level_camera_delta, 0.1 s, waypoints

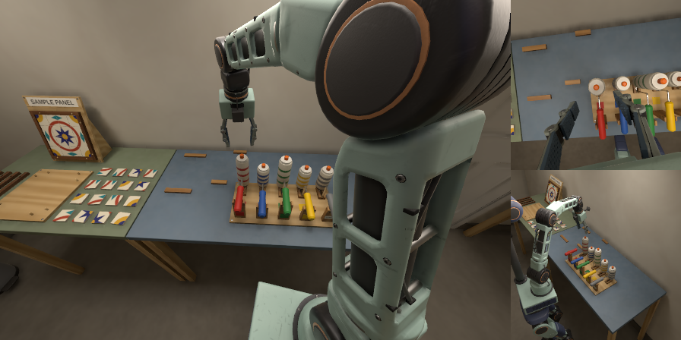R -56 363 503, -3 98 20, 99 0 11, 75. Base. Camera 675, 0 72 70, 100 0 0

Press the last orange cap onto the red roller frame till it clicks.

R500486490494504499535 B500500500
